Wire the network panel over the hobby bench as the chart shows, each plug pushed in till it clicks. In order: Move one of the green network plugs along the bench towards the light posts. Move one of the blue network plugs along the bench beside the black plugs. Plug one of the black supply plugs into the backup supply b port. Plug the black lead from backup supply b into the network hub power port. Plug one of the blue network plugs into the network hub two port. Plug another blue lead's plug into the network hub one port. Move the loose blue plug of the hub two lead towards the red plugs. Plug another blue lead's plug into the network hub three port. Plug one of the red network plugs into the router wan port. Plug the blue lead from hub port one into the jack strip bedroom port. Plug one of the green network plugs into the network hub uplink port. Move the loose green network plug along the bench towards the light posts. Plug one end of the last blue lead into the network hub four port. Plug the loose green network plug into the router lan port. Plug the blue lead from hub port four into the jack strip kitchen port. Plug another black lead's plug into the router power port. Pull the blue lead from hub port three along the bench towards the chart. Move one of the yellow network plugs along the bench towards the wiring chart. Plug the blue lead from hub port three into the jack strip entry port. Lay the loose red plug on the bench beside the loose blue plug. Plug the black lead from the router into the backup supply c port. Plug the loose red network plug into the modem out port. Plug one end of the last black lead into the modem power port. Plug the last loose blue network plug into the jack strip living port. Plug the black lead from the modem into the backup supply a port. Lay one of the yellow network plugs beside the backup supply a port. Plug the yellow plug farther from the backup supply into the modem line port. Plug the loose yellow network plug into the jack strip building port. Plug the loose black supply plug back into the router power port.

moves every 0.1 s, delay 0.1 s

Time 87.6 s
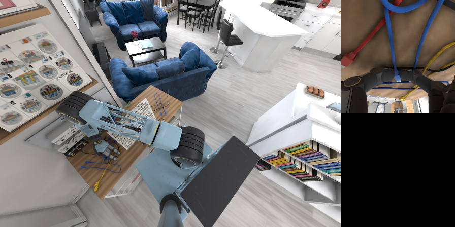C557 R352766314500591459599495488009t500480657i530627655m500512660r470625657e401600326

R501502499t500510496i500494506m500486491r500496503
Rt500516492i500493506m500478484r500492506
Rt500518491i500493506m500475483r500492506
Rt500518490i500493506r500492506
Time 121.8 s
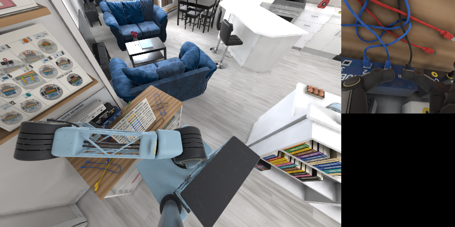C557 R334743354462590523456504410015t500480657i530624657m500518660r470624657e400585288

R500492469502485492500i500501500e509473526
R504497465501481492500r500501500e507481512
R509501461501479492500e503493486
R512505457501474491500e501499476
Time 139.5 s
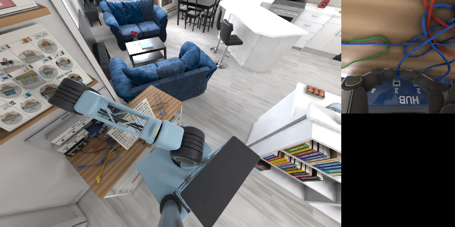C557 R359753385467593519444496418007t500483658i530626655m500513661r470627655e406585328

hold
hold
R499500500500499501500
R497500502500499502500
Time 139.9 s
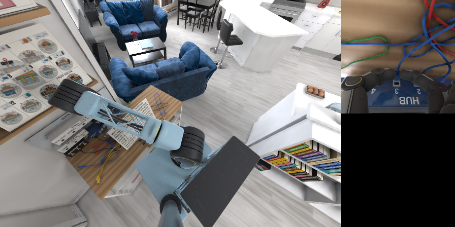C557 R358753385466592519444496417007t500483658i530626655m500513661r470627655e405585327

R496501503501499502500
R496501503502499502500
R496500503501499502500
R497500504501500502500
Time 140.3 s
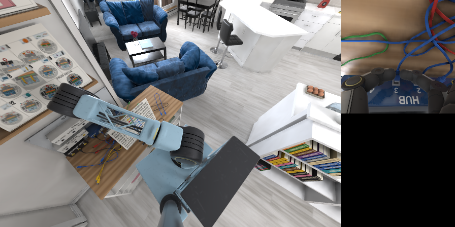C557 R357753386463591519445496416007t500483658i530626655m500513661r470627655e404587325

R497500504
R496501502501499501500
R496500502501498502500
R496500503500498502500
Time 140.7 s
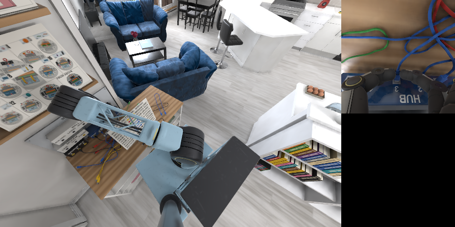C557 R355754387461590520446495416007t500483658i530626655m500513661r470627655e403589323

R495500504499498501500
R495500504
R494499504
R493500504
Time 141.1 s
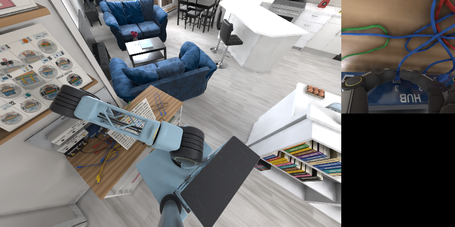C557 R354753388460590519448494415007t500483658i530626655m500513661r470627655e403589326

R493500504
R494500504
hold
hold
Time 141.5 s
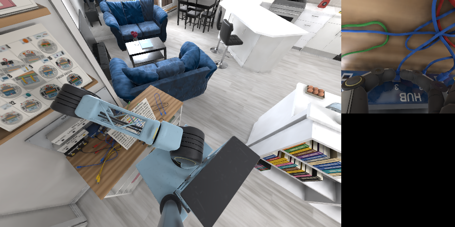C557 R353753389460590519448494415007t500483658i530627654m500514661r470627655e403589327

R498500501t500502500i500498503m500493496r500498502
R501499499t500498499m500504498
R501495499t500496499i500497503m500507498
R501491498t500496499i500497503
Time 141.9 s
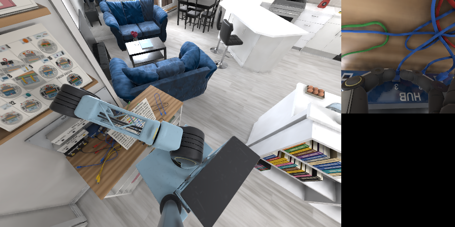C557 R353752388460590519448494415011t500481658i530626656m500516660r470625657e404588326

R504486493500503499500m500504500
R507483486500508497500t500499500i500499500m500500501
R508481476500514495500i500500499
R508481468499519494500i500501499
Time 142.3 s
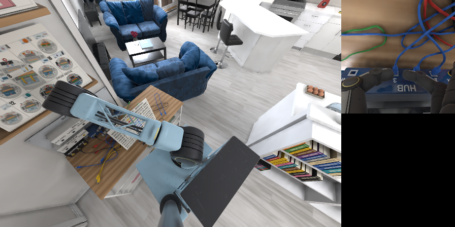C557 R356746382465591523438496422017t500479657i530623658m500519660r470625657e405580321

R504479463498519493500
R497477461496517493500
R491478461494513494500
R488480460492509495500
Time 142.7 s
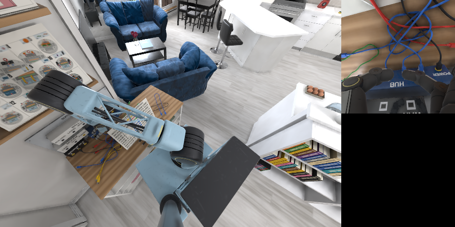C557 R355737366480595525420499439017t500479658i530625657m500519660r470625657e411567322

R489484461490504495500
R490487464489499496500
R494492470490498498500
R497495476492499499500
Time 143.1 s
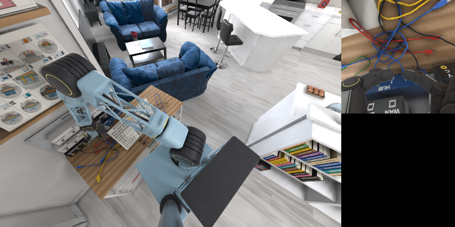C557 R351731350485598513419495442017t500479658i530625657m500519660r470625657e418563336

R498498483495500499500
R499499490497502499500
hold
hold
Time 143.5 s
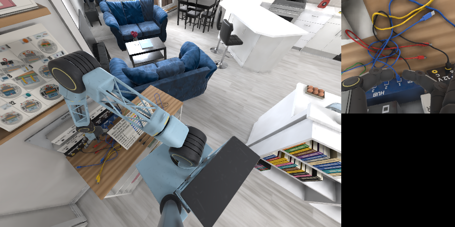C557 R351731345487599508418494443017t500479658i530625657m500519660r470625657e420563339

hold
R498502498500496500500t500498501m500502500
R495503494500492500500
R488504489501487499500t500499500
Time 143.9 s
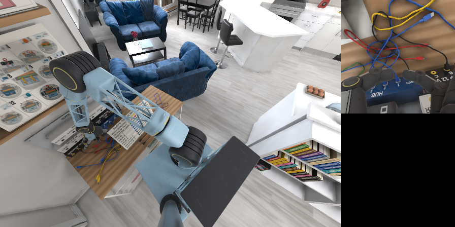C557 R350731344486599507422494438019t500478658i530625657m500520660r470625657e419564340

R480505484502482498500
R475508480502476498500
R474510479502471499500
R474511481502469501500
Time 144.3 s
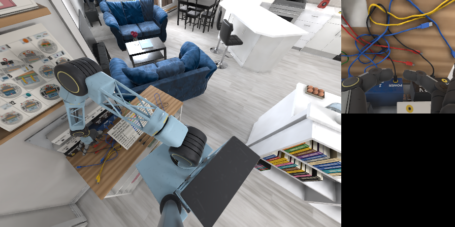C557 R340735336487599506447498415019t500478658i530625657m500521660r470625657e416572342

R474512481501469502500
R475515480500470502500
R476517482500470503500
R477519482499470505500
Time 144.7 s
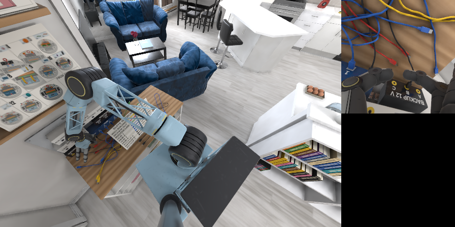C557 R329741328483599500491499400019t500478658i530625657m500521660r470625657e414585348

R479522482498472506500
R483529485496476507500
R487533487495480508500
R493532492495487507500
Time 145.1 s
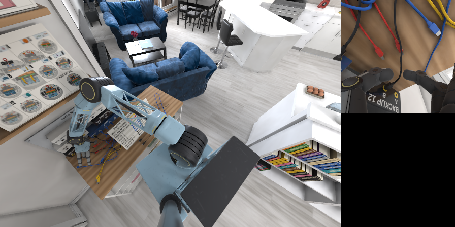C557 R322751321478597490525496403019t500478658i530625657m500521660r470625657e413599354

R497528495497494505500e503531512
R500520497498498503500e501521506
R501512498
R502505495
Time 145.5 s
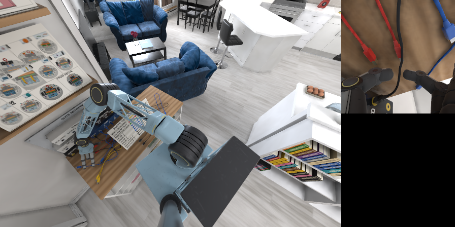C557 R320762319474595484535494406019t500478658i530625657m500521660r470625657e414613359

R504502488
R507502481500499500500
R509502477500498500500
R510502475500497500500
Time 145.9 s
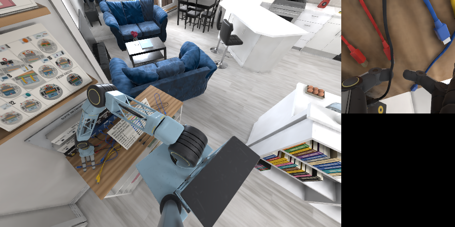C557 R323763311473595483536494407019t500478658i530625657m500521660r470625657e411611355

R510502477500497500500
R508502482500498500500
R505501490500498500500
R502496499500497500500
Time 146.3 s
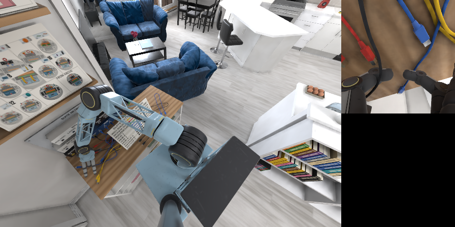C557 R326764304474595482540494408020t500477658i530625657m500521660r470625657e409608350

R502490507500496500500
R503485516499493501500
R505481523499489502500
R508483528498486503500
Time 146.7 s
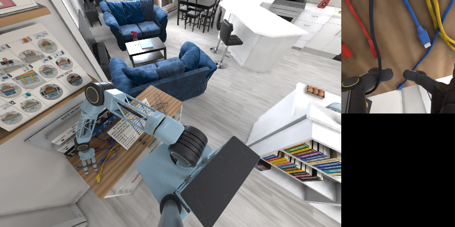C557 R327758310475594479549494413020t500477658i530625657m500521660r470625657e415608360

R509487529498486503500
R510492527498487502500
R510496524498489501500t500499500
R507499518498492501500
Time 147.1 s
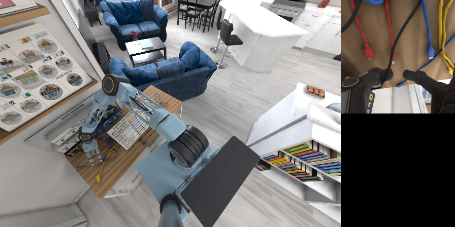C557 R331754321477593472566494425020t500477658i530625657m500521660r470625657e427614377

R504500511499495501500
R502500504
hold
Rt500501500
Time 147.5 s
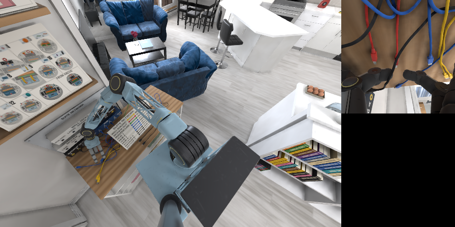C557 R332754324477593470569494428021t500477658i530625657m500521660r470625657e430617380

R500500501
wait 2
R504499496t500497500m500503500
R508499491500501500500t500492500m500507500
R513500485t500491499
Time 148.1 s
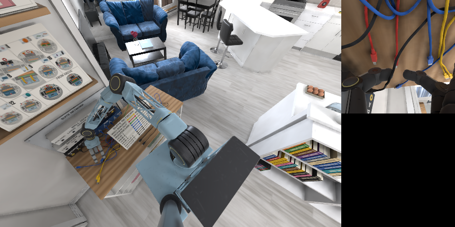C557 R333754322477593470569494428023t500476658i530625657m500522660r470625657e430615380

R517501479t500492499e495485493
R518503476e492487490
R518505475e490486487
R517506475500499501500e489489486
